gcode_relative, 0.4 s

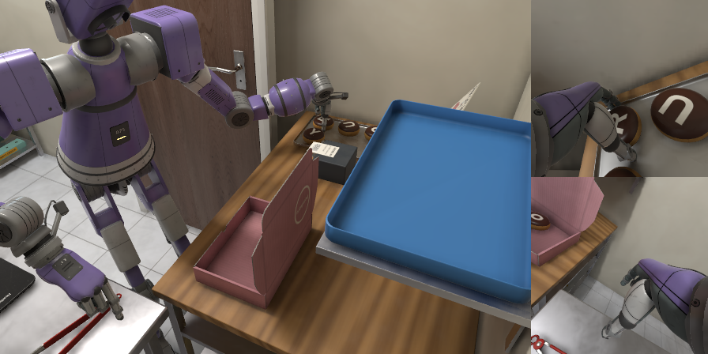R 431 -268 155, 0 0 -100, 94 34 0, 58, tips 15 -3 125, 15 97 125, 6 43 74, -10 40 66. L 154 721 27, 1 0 -100, 62 -78 1, 85, tips 15 3 125, 23 -97 125, 7 -97 125, -10 -40 66. Base. Camera 1008 -324 818, -60 51 -62, 68 73 -4

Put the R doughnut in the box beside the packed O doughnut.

T1 G91 G1 X0.0 Y0.0 Z0.0 A0.0 B0.0 C0.0 S57.6
T2 G91 G1 X-0.2 Y-0.2 Z-0.6 A0.0 B0.0 C0.0 S73.4
T2 M100 (thumb) 0.2 -7.0 0.0
T2 M100 (index) 0.8 6.5 1.0
T2 M100 (middle) 0.0 7.6 0.0
